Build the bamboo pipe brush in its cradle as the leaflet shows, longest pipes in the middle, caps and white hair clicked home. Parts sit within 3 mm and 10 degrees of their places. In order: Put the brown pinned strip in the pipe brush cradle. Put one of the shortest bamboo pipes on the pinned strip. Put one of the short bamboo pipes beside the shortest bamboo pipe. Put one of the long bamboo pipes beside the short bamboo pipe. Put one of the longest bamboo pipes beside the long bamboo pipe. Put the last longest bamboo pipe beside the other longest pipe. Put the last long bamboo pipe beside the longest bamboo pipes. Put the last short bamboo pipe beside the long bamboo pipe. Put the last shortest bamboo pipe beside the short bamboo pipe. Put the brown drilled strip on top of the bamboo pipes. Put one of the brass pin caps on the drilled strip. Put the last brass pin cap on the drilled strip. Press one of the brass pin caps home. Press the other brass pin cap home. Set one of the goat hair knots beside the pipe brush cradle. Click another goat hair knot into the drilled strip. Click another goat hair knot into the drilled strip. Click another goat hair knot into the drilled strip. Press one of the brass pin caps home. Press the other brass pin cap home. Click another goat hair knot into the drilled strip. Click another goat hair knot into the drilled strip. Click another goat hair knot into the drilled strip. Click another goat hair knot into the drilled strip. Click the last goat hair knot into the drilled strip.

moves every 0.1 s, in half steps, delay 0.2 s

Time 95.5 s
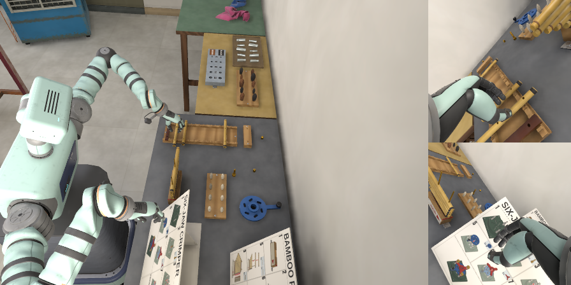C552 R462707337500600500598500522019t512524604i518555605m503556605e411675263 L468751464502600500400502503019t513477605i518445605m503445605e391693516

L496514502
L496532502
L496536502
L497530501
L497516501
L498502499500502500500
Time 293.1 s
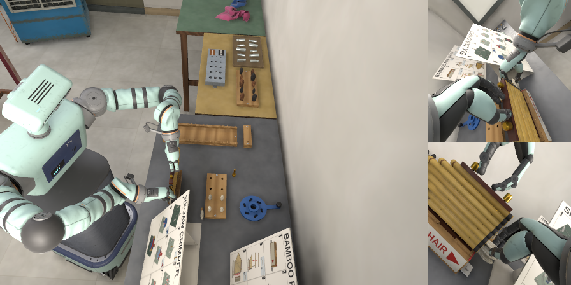C552 R472744372542590510590458503005t513529604i518547606m503547605e406672312 L473723396498600505469495595022t513477605i518443606m503444605e461713480

R500500496t499498500i500502500m500502500
Rt499495500i500506499m500506500
Rt499495500i500508499m500507500
Ri500505500
hold
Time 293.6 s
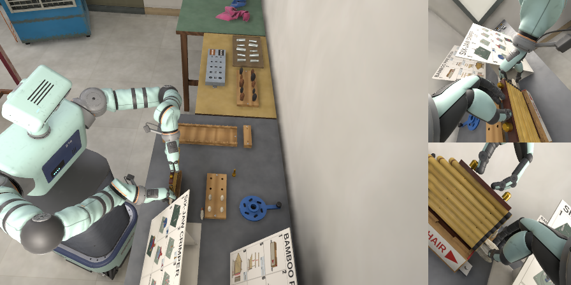C552 R472744372542590510591458503012t513526604i518551606m503550605e406672311 L473723396498600505469495595021t513477605i518444605m503444605e461713480

R497494498 L497508498
R489478495 L498492496
R477460491 L498474492i500488502
R459450475 L497466475498500499500i500496501
R442452457e443460458 L494472456493500496500i499508499
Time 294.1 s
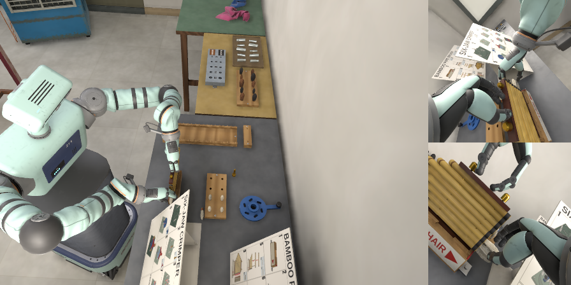C552 R471743371542590510591458503021t513522604i518556606m503556605e405671311 L473722396498600506469494595024t513477605i518438606m503444605e461712480

R433464440498500503500 L493490451491500495500i500511499
R434480427496498510500 L495508459492500498500
R446494420494496517500e415480443 L497520477i500505499
R458502416490494527500e417472463 L499522495
R467504419490492531500e427474474 L499512502
